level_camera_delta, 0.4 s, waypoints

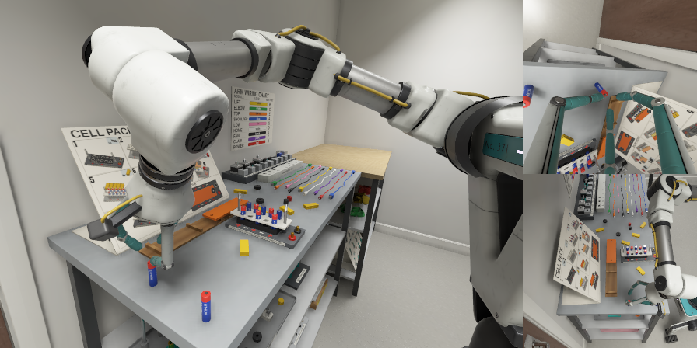R -182 243 360, -35 82 45, -50 -57 65, 29, tips 0 -21 200, 18 11 200, -18 11 200. Base. Camera 325, 1 27 96, 100 -5 0

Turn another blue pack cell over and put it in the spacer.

R500541499501500500499i499500500m500500500 B500500500
